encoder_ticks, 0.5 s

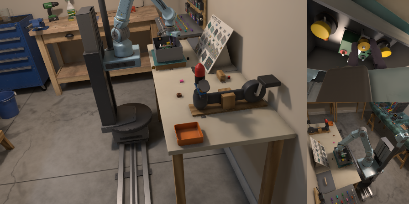R joints 43 22 18 121 -23 45 -66, 423 -191 950, 0 0 -100, 61 -79 0, 24. Torso joints 499. Base. Camera 226 -1924 1539, 1 85 -52, 99 -7 -11
2535,2299,2258,3426,1791,2557,1294,24,499,0,0,2048

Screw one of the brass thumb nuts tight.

2369,2305,2069,3397,1897,2571,1927,0,499,0,0,2048
